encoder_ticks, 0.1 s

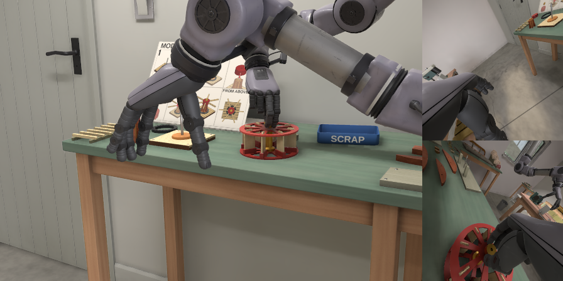R joints 42 16 43 39 -111 -130, 500 -359 901, 0 0 -100, -53 84 0, 19, tips 15 30 124, 22 64 126, 5 64 125, -12 41 58, -27 38 54. L joints 0 2 120 7 -83 -6, 456 264 989, 0 0 -100, -99 15 0, 96, tips 15 12 123, 26 -106 124, 5 -106 125, -16 -106 122, -40 -102 103. Torso joints 741. Base. Camera 121 875 1190, 39 -89 -25, -92 -39 -3
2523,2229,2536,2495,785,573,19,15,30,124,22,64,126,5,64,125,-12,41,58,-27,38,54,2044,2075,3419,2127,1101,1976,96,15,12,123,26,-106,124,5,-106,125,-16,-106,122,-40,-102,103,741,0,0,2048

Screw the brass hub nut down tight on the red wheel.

2482,2249,2606,2564,807,678,4,17,39,122,22,58,124,5,59,124,-12,42,56,-27,39,52,2044,2075,3419,2127,1101,1976,96,15,12,123,26,-106,124,5,-106,125,-16,-106,122,-40,-102,103,741,0,0,2048
